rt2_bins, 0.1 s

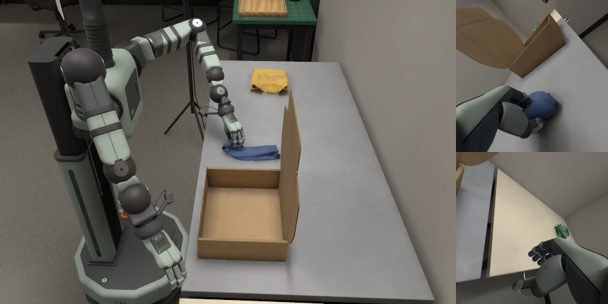R 336 -583 920, 0 1 -100, 69 -72 0, 50, tips 13 8 104, 17 70 105, 3 71 105, -11 71 102. L 462 62 799, 10 -17 -98, -55 81 -20, 12, tips 13 -28 103, 18 -53 105, 3 -53 104, -11 -51 102. Base. Camera 488 -1108 1702, -3 78 -63, 100 4 0

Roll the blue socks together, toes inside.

0 128 128 128 128 128 128 98 128 128 128 128 128 128 128 128 128 128 128 128 128 128 128 126 127 130 175 128 127 128 128 129 128 128 130 128 128 129 128 128 128 128
